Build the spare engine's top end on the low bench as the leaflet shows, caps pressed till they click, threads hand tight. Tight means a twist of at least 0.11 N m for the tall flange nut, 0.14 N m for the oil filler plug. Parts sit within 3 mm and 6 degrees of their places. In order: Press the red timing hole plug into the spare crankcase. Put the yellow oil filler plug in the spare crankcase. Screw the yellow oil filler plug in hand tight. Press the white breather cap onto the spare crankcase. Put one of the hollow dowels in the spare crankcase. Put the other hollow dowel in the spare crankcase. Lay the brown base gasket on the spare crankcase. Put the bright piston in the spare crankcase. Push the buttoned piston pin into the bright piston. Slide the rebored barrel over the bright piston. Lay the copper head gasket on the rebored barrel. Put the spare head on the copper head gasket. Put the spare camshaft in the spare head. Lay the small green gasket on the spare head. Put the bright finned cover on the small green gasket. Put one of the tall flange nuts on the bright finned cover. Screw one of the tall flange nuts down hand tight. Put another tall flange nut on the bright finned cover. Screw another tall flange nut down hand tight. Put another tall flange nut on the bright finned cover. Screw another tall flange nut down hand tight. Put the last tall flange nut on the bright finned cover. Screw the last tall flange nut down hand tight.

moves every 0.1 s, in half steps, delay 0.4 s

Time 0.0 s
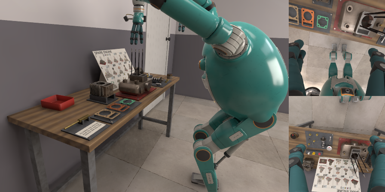C520 R562492559500600500473500404126t500425646i512574647m488574647e617452606 L490513505500600500526500597126t500575645i512426647m488426647e513467435

hold
R500494500e510486490 L500492500e497504500
R501478498e529458474 L500476500e492504501
R503460497500500503500e541432461 L503458500500500503500e492496504
R504448498e545420454 L503446500e496484505
R503442500e543418447 L501442498e501476508
R500450500e530430460 L500450500e504474508
R500458500e515444479 L500458500e505474507
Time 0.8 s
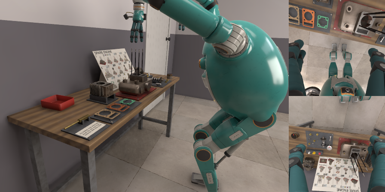C520 R562489559500600500473500404126t500425646i512574647m488574647e620448603 L490509505499600500526500597126t500575645i512426647m488426647e513468435

R499468502e503450493 L499468502e505476507
R496484502501500498500e498456496 L496488502500500497500e503486505
R493498502 L497504500e500502500
L497510500
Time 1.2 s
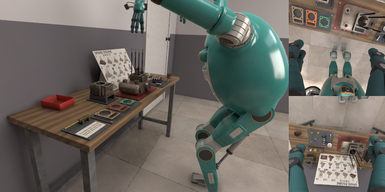C520 R563476558499600500473500404126t500425646i512574647m488574647e629429593 L491496505498600500526500597126t500575645i512426647m488426647e513461437

R500502500
R503496500499500502500
hold
L501498498 B502501496
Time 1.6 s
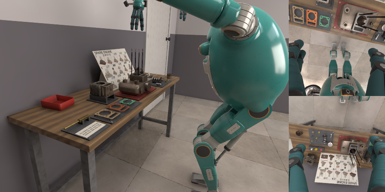C520 R562475559500600501473501404126t500425646i512574647m488574647e628423592 L490496505500600500526500597126t500575645i512426647m488426647e513461438

B508506483
B515512465
R494500498 B521516451
B523517450
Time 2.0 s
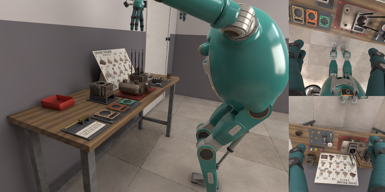C520 R562475559500600500473500404126t500425646i512574647m488574647e628423593 L490495505500600500526500597126t500575645i512426647m488426647e513461438

B519514459
B510508476
hold
hold
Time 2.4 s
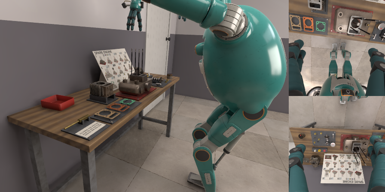C520 R562475562500600500463500407126t500425646i512574647m488574647e631423590 L485495516500600500536500593126t500575645i512426647m488426647e503461445

hold
hold
hold
hold
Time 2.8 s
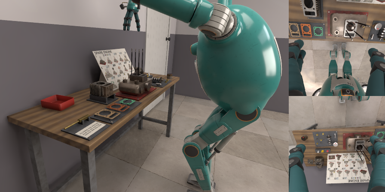C520 R562475564500600500457500410126t500425646i512574647m488574647e633423586 L482495523500600500542500591126t500575645i512426647m488426647e493461453

hold
R503500503t500505500i500495500m500495500
R502500504t500512500i500488500m500488500e500508513
R502500504
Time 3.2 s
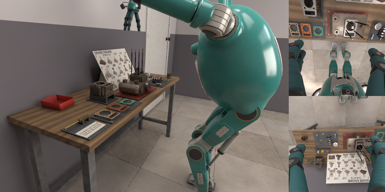C520 R562475564500600500457500410126t500425646i512574647m488574647e633423586 L482495523500600500542500591126t500575645i512426647m488426647e494461453

R500500503t500510499i500490499m500490499
Rt500507500i500489500m500489500
Rt500506500i500489500m500489500
Rt500506500i500488500m500488500
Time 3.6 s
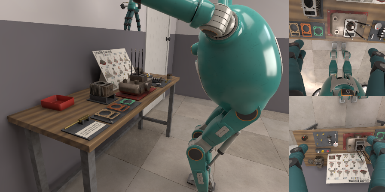C520 R563475564500600500457500410115t500433646i512565647m488565647e633424587 L483495523500600500542500591126t500575645i512426647m488426647e494461453

Rt500506500i500489500m500489500
Rt500507500i500488500m500488500
R497502500496500502500t500508500i500488500m500488500
R493504499492498504500t500509500i500488500m500488500
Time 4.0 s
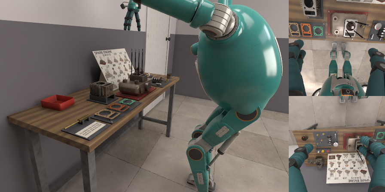C520 R563475564500600500457500410091t500443646i512551647m488551647e633424588 L483495523500600500542500591126t500575645i512426647m488426647e494461453

R487506500487498507500t500509500i500488500m500488500e505508509
R482508501484498510500t500509500i500488500m500488500e510508510
R477508500480496515500t500509500i500495500m500495500e510512516 L500500500
R473508499475496518500t500511500i500495500m500495500e514516521
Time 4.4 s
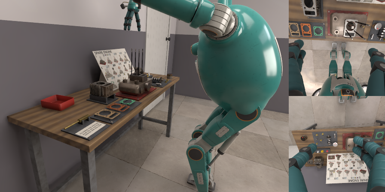C520 R562475564499600498458497409068t500452646i512537647m488537647e633425589 L483495523500600500542500591126t500575645i512426647m488426647e494461453

R468510502471498520500t500512500e514522524
R462508505468498523500t500502499i500497499m500497499e513526528
R454506509466500529500t500510497i500490497m500490497e516530531
R450502514465502534500t500502500i500499500m500499500e518532532
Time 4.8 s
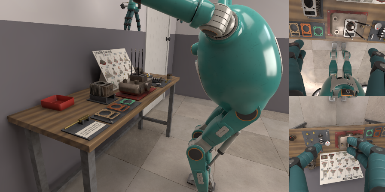C520 R557477564489598482461479410048t500463646i512528647m488528647e635427592 L483495523500600500542500591126t500575645i512426647m488426647e494461453

R445502520465506536500t500511498i500494499m500494499e515536535
R441500529466510539500t500499501i500504501m500504501e515540538
R437500539467514540500t500500501e515544538
R436504551468520543500e514550540
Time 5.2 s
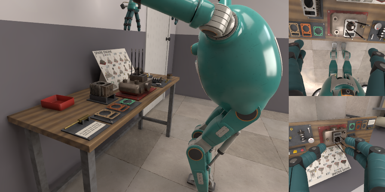C520 R547478565470586459468451419031t500472644i512521645m488521645e638433598 L483495523500600500542500591126t500575645i512426647m488426647e494461453

R436510564469526542500e513554538
R436518577473532540500e510558539
R438534589477538535500e505562538
R444550598482544529500e502562535
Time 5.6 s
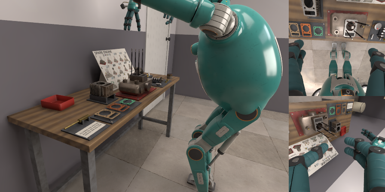C520 R533478572443561445480425437034t500473645i512524646m488524646e641442606 L483495523500600500542500591126t500575645i512426647m488426647e494461453

R450572606485550521500e498566534
R460594607487552513500
R473620604493554502500
R486644597498554490500
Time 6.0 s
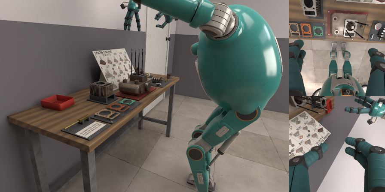C520 R519484591417534456487411456034t500473646i512525646m488525646e642456615 L483495523500600500542500591126t500575645i512426647m488426647e494461453

R501662585498552480500
R511670576497552472500e475572521
R520676570496552463500
R527676568490554456500
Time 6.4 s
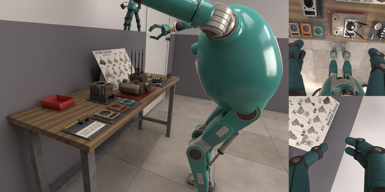C520 R513504611405528484478408468034t500473646i512525646m488525646e641467620 L483495523500600500542500591126t500575645i512426647m488426647e494461453

R523660570481560456500
R512638571471566459500e427568508
R500608564464568465500e415554503
R487574548465564474500e414540498
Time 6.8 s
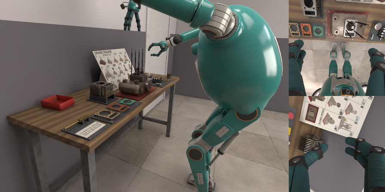C520 R517546630418553521444418488034t500473646i512525646m488525646e633486625 L483495523499600500542500591126t500575645i512426647m488426647e494461453

R482554529464560478500e418534493
R477534512465556482500e421524490
R478528495467550484500e423518487
R475518483469544485500e426510484
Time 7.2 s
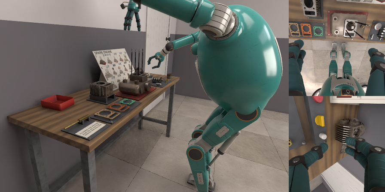C520 R518571643449578537430438536034t500473646i512525646m488525646e617499626 L483495523500600500542500591126t500575645i512426647m488426647e494461453

R475508474469540485500e430504482
R476506466471536485500e434502480
R477498461473530486500e439500479
R477492461476526488500e444496480
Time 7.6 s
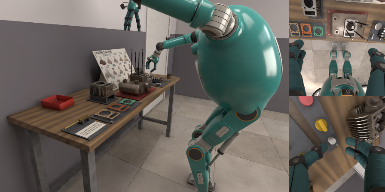C520 R514578644471590532442457569034t500473646i512525646m488525646e605502624 L483495523499600500542500591126t500575645i512426647m488426647e494461453

R479490460479522488500e449494480
R480488461482518488500e454494481
R481484466483516492500e463492483
R485486470485512493500e471494485
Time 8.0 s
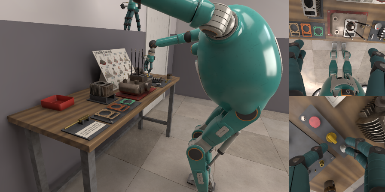C520 R509578635489598516461481590034t500473646i512525646m488525646e588502619 L483495523499600500542500591126t500575645i512426647m488426647e494460453

R489486476489508494500e476494488
R492492481492506494500e482496491
R493494489495504496500
R497496495
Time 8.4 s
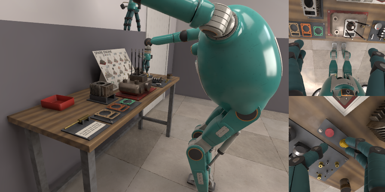C520 R506575628497600505470494595034t500473646i512525646m488525646e581502616 L483495523500600500542500591126t500575645i512426647m488426647e494461453

hold
hold
hold
hold
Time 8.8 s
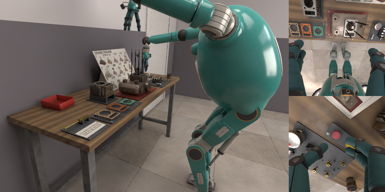C520 R504573624500600500474500597034t500473646i512525646m488525646e577501613 L483495523500600500542500591126t500575645i512426647m488426647e494461453

L502502501
L503504505503502497500
L507506511507504495500
L511508514509506492500e498502496
L516512518510508490500e499502492
L520514524514508489500e497506495
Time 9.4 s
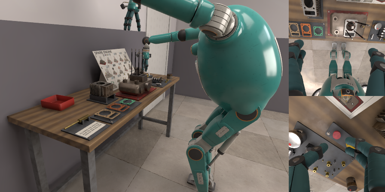C520 R504574624500600500474500597034t500473646i512525646m488525646e577501613 L483495523500600500542500591126t500575645i512426647m488426647e494461453

L525516530518508484500e495512493
L528518533521510481500e493516492
L534510538526510480500e494512488
L540508540529510477500e493518487
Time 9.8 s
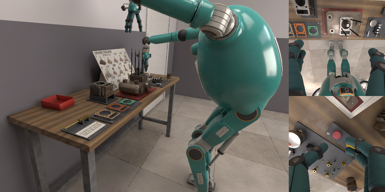C520 R504574624500600500474500597034t500473646i512525646m488525646e577500613 L485497526505600506546493589126t500575645i512426647m488426647e493462452

L544504541533510472500e493518484
L547496543536508468500e492522478
L550482543539506465500e492522481
L550470543541502459500e492526478
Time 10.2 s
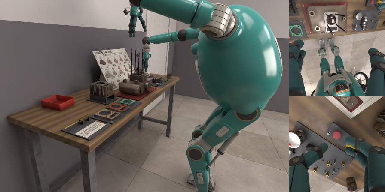C520 R504573624500600500474500597034t500473646i512525646m488525646e577500613 L493500535521595523550470581126t500575645i512426647m488426647e492465450

L545454539544498456500e493526471
L538442533543492453500e492526468
L525432526543488450500e493528464
L511424519541484449500e495528462
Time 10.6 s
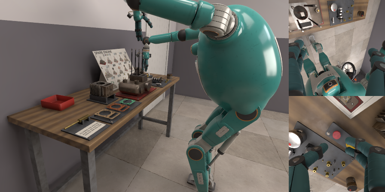C520 R504574624500600500474500597034t500473646i512525646m488525646e577500613 L504498545544578544543439566126t500575645i512426647m488426647e490470446

L494418513539480449500e496528463
L477418507534476448500e497528462
L459422503531472445500e499528460
L443430498527468445500e500526462
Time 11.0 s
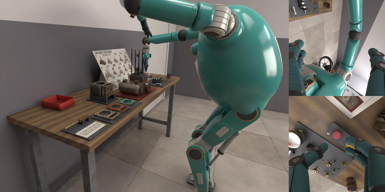C520 R505574624500600500474500597034t500473646i512525646m488525646e577501613 L511486551560547565517413547126t500575645i512426647m488426647e489474441

L428442493521464445500e501526460
L418456487516460446500e503524458
L410476487509458448500e504524460
L410492484502458450500e506518461
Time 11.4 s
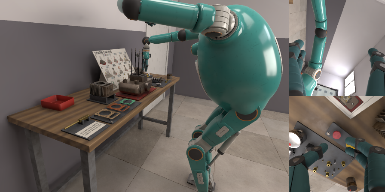C520 R504574624500600500474500597034t500473646i512525646m488525646e577500613 L507468554556504583475406522126t500575645i512426647m488426647e489479433

L416510483495460455500e506516464
L424532482487460459500e505514468
L439548479478462464500e507510469
L461566479464468468500e507506472
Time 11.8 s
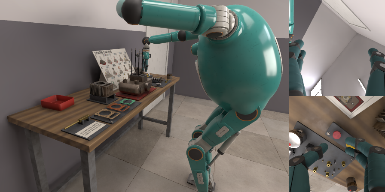C520 R504573624500600500474500597034t500473646i512525646m488525646e577500613 L486457551521476595434425496126t500575645i512426647m488426647e490484423

L479574475459474475500e507500475
L506594474449484480500e506496479
L520596465446492484500e506494479
L532596457443498485500e506494479
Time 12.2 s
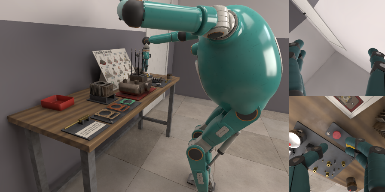C520 R504574624500600500474500597034t500473646i512525646m488525646e577500613 L472464548492484598420443484126t500575645i512426647m488426647e491486418

L537594445442502486500e508492478
L536590434443504488500e509490479
L529588423443504488500e509492476
L521580414446502484500e510490475
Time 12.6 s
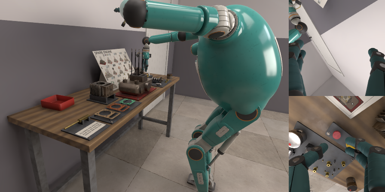C520 R504574624500600500474500597034t500473646i512525646m488525646e577501613 L471482542478519596414451490126t500575645i512426647m488426647e492486413

L511572406447498483500e510490478
L501560400450492483500e512490476
L495554395451488484500e512490476
L490546394456484485500e513492474
